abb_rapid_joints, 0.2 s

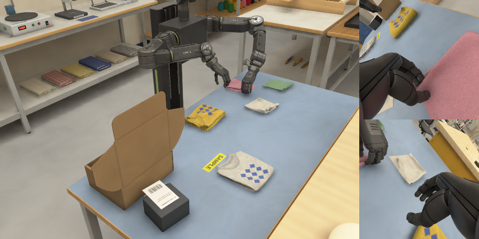R joints 106 66 -102 132 66 -65 58, 457 -188 126, 0 0 -100, 97 26 0, 34, tips 13 16 104, 18 62 105, 3 63 105, -10 63 102, -23 65 92. L joints 94 28 -112 92 117 -39 -39, 498 2 12, 0 1 -100, -4 100 1, 18, tips 13 -22 104, 18 -54 105, 3 -51 105, -10 -49 103, -24 -52 92. Torso joints 617. Base. Camera 1277 -1457 882, -56 63 -55, 76 65 -4
T_ROB_R: MoveAbsJ [105.9,65.8,-102.1,132.0,65.9,-65.0,57.8], vmax, fine, tool0;
T_ROB_R: g_MoveTo 33.5;
T_ROB_R: Set_thumb [12.8,16.3,104.1];
T_ROB_R: Set_index [18.1,62.3,105.4];
T_ROB_R: Set_middle [3.0,62.6,105.5];
T_ROB_R: Set_ring [-10.4,63.0,102.2];
T_ROB_R: Set_little [-23.4,65.0,91.6];
T_ROB_L: MoveAbsJ [94.3,27.8,-111.6,92.0,116.7,-38.8,-39.3], vmax, fine, tool0;
T_ROB_L: g_MoveTo 18.1;
T_ROB_L: Set_thumb [13.1,-21.7,104.1];
T_ROB_L: Set_index [17.7,-53.9,105.2];
T_ROB_L: Set_middle [3.3,-51.0,105.2];
T_ROB_L: Set_ring [-10.3,-49.1,102.7];
T_ROB_L: Set_little [-23.5,-51.7,91.6];
Set_torso [617.2];
Set_base [0.0,0.0,0.0];

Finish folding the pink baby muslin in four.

T_ROB_R: MoveAbsJ [105.9,65.7,-102.1,131.9,65.9,-65.0,57.8], vmax, fine, tool0;
T_ROB_R: g_MoveTo 33.3;
T_ROB_R: Set_thumb [12.7,16.6,104.0];
T_ROB_R: Set_index [18.1,61.9,105.0];
T_ROB_R: Set_middle [3.0,62.7,105.4];
T_ROB_R: Set_ring [-10.4,62.8,102.2];
T_ROB_R: Set_little [-23.4,65.2,91.6];
T_ROB_L: MoveAbsJ [93.9,28.2,-111.7,92.2,116.6,-38.7,-39.6], vmax, fine, tool0;
T_ROB_L: g_MoveTo 10.2;
T_ROB_L: Set_thumb [13.0,-25.8,104.1];
T_ROB_L: Set_index [17.7,-49.4,105.2];
T_ROB_L: Set_middle [3.3,-46.0,105.2];
T_ROB_L: Set_ring [-10.3,-43.1,101.7];
T_ROB_L: Set_little [-23.5,-46.7,91.6];
